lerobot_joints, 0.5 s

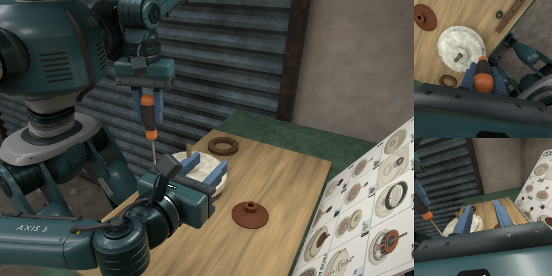R joints 55 39 -56 72 -29 65 -88, 541 -91 1022, -1 100 0, 100 1 0, 44. L joints 123 11 -107 105 -60 74 18, 354 -21 1041, 0 0 -100, -92 -39 0, 29. Torso joints 383. Base. Camera 760 -464 1318, -44 75 -49, 86 51 0
{"right_j1.pos": 55.3, "right_j2.pos": 38.7, "right_j3.pos": -55.6, "right_j4.pos": 72.4, "right_j5.pos": -29.2, "right_j6.pos": 65.3, "right_j7.pos": -88.3, "right_grip.pos": 40, "left_j1.pos": 123.3, "left_j2.pos": 10.8, "left_j3.pos": -106.6, "left_j4.pos": 105.0, "left_j5.pos": -59.9, "left_j6.pos": 73.9, "left_j7.pos": 18.1, "left_grip.pos": 26, "t1.pos": 382.6, "forward.pos": 0.0, "left.pos": 0.0, "turn_left.pos": 0.0}

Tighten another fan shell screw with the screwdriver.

{"right_j1.pos": 55.3, "right_j2.pos": 38.8, "right_j3.pos": -55.6, "right_j4.pos": 72.4, "right_j5.pos": -29.2, "right_j6.pos": 65.3, "right_j7.pos": -88.4, "right_grip.pos": 40, "left_j1.pos": 133.2, "left_j2.pos": 6.4, "left_j3.pos": -116.4, "left_j4.pos": 105.1, "left_j5.pos": -49.6, "left_j6.pos": 64.9, "left_j7.pos": 79.5, "left_grip.pos": 0, "t1.pos": 383.2, "forward.pos": 0.0, "left.pos": 0.0, "turn_left.pos": 0.0}
